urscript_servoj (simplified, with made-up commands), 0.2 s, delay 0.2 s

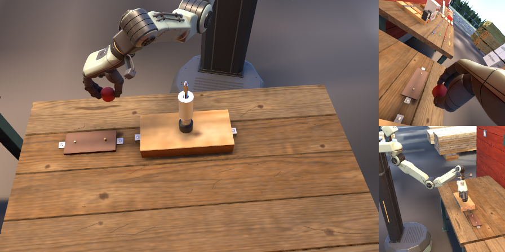R joints 17 49 76 -36 -106 53, 713 -310 190, 0 0 -100, 6 -100 0, 32, tips 19 30 149, 31 81 150, 8 81 149, -14 52 67. Torso joints 520. Base. Camera 1259 27 905, -55 -9 -83, -17 99 1
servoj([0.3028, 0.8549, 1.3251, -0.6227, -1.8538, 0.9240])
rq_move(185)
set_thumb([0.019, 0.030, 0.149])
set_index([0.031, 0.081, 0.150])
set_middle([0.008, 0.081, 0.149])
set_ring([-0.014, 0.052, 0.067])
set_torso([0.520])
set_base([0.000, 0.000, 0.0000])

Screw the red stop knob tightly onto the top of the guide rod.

servoj([0.3020, 0.8571, 1.3175, -0.6225, -1.8503, 0.9271])
rq_move(217)
set_thumb([0.021, 0.047, 0.144])
set_index([0.030, 0.072, 0.148])
set_middle([0.008, 0.073, 0.147])
set_base([-0.091, 0.000, 0.0006])
